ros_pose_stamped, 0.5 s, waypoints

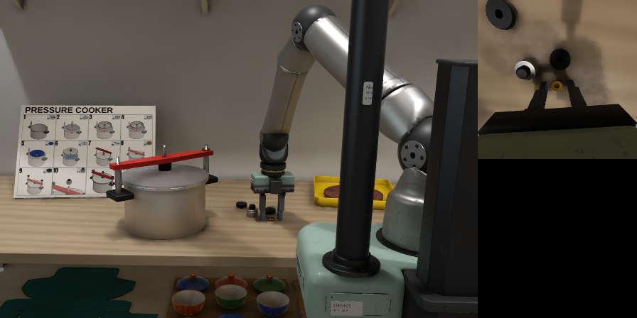R 536 241 12, 0 0 -100, 19 -98 0, 37. Base. Camera -830 323 498, 97 1 -23, 1 -100 2
pose: {position: {x: 0.5357, y: 0.2414, z: 0.0121}, orientation: {x: -0.996, y: -0.094, z: 0.002, w: 0.001}}
gripper: {position: 0.0373}
base: {forward: 0.0000, left: 0.0000, turn_left: 0.000}

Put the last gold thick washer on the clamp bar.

pose: {position: {x: 0.5350, y: 0.2420, z: 0.0121}, orientation: {x: -0.996, y: -0.090, z: 0.002, w: 0.001}}
gripper: {position: 0.0126}
base: {forward: -0.0001, left: 0.0000, turn_left: 0.000}
